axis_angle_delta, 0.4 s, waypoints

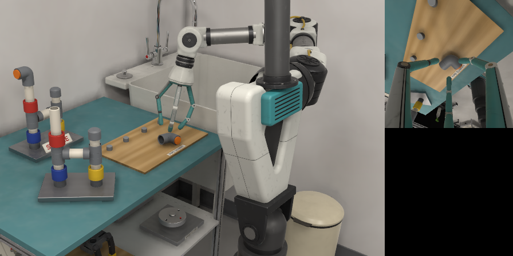R 516 -224 69, 2 25 -97, -99 -15 -6, 59, tips 0 -36 199, 31 18 199, -31 18 199. Base. Camera -472 880 759, 57 -70 -43, -76 -65 5

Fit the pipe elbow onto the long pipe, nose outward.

position: 0.0 0.0 -1.7; rotation: 0.26 -0.81 0.53 0.2; gripper: 5.6; thumb: 0.0 0.2 0.0; index: -0.2 -0.1 0.0; middle: 0.2 -0.2 0.0
base: 0.0 0.0 0.0
